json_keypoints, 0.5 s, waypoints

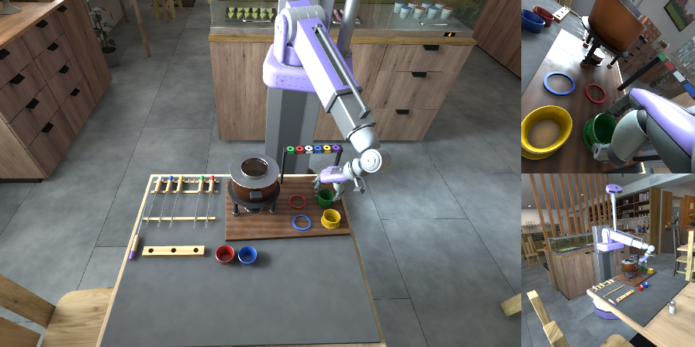R 500 173 63, 0 0 -100, -26 -96 0, 44, tips 15 14 122, 24 73 123, 6 74 123, -8 28 64, -17 31 57. Base. Camera 1182 55 841, -68 -11 -72, -19 98 3
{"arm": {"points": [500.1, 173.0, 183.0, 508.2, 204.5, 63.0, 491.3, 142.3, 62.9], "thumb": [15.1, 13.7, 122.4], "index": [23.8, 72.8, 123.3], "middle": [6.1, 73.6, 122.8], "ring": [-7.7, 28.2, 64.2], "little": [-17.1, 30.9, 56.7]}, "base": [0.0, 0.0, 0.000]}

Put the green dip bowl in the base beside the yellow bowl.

{"arm": {"points": [498.7, 172.3, 179.3, 505.8, 196.9, 59.4, 493.2, 148.8, 59.1], "thumb": [16.4, 34.7, 118.4], "index": [22.1, 59.8, 121.2], "middle": [6.1, 64.8, 120.6], "ring": [-7.9, 28.3, 62.8], "little": [-16.6, 31.0, 58.0]}, "base": [-0.3, 0.6, 0.000]}
